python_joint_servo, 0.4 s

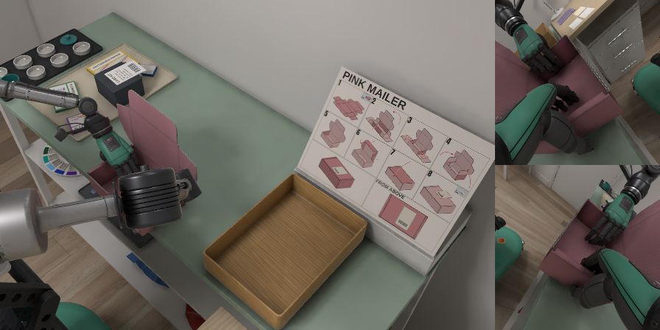R joints 90 33 -138 80 -19 28 84, 439 -125 828, -1 -1 -100, 5 100 -1, 4, tips 15 39 122, 21 58 124, 4 58 124, -12 60 120, -27 58 110. L joints 56 34 -84 72 105 -50 -74, 449 73 816, 0 -2 -100, 7 100 -2, 75, tips 15 -3 125, 21 -92 125, 4 -94 124, -13 -86 121, -28 -88 109. Torso joints 369. Base. Camera -13 -837 1947, 49 44 -75, 67 -74 0
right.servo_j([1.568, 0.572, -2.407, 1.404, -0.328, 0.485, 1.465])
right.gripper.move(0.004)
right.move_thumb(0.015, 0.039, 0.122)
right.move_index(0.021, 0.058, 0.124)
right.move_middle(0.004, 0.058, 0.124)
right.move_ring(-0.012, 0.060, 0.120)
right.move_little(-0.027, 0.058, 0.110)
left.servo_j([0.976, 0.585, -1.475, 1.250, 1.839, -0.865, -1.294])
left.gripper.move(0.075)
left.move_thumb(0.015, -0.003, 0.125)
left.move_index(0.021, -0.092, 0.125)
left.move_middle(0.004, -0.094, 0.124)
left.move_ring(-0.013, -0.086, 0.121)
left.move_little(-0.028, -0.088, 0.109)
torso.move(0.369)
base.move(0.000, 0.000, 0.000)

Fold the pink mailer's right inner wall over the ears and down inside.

right.servo_j([1.568, 0.572, -2.403, 1.405, -0.337, 0.485, 1.474])
right.gripper.move(0.000)
right.move_thumb(0.019, 0.063, 0.113)
right.move_index(0.020, 0.043, 0.118)
right.move_middle(0.004, 0.049, 0.121)
right.move_ring(-0.012, 0.061, 0.121)
right.move_little(-0.027, 0.057, 0.109)
left.servo_j([1.015, 0.613, -1.504, 1.312, 1.803, -0.877, -1.217])
left.gripper.move(0.072)
left.move_index(0.021, -0.089, 0.126)
left.move_middle(0.004, -0.091, 0.125)
left.move_little(-0.028, -0.088, 0.110)
